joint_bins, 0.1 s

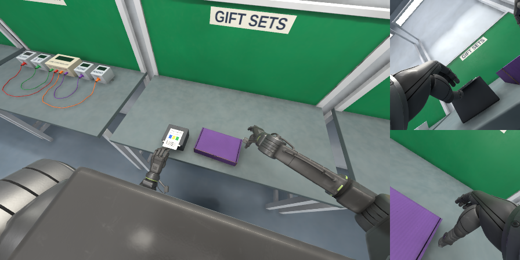R joints 42 43 -76 101 12 -52 84, 524 -129 133, 11 21 -97, 99 -6 10, 81, tips 12 -10 103, 18 89 104, 3 90 105, -11 90 102, -23 88 86. L joints -29 12 -6 80 12 53 -2, 355 236 79, 91 -5 -40, -40 2 -91, 18, tips 12 -24 104, 17 -54 105, 4 -55 105, -10 -56 103, -24 -57 91. Torso joints 887. Base. Head 17 57. Camera 118 20 744, 51 16 -84, 29 -96 0

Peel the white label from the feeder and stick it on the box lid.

128 128 128 128 128 128 128 255 128 128 128 128 128 128 128 128 128 128 128 128 128 128 128 131 128 128 126 128 126 128 56 128 128 128 128 128 128 128 128 128 128 128 128 128 128 128 128 128 128 128 128 128
